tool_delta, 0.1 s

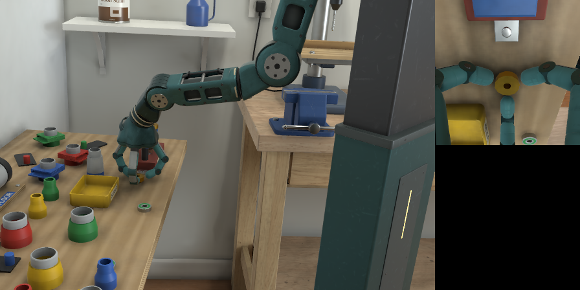R -166 494 1132, 0 100 0, 84 0 -55, 37, tips 0 -27 136, 23 13 136, -23 13 136. Base. Camera 501, 2 33 94, 100 -6 0

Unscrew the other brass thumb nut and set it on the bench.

R500500470500500500501t500500501i500500499m500500500 B500500500
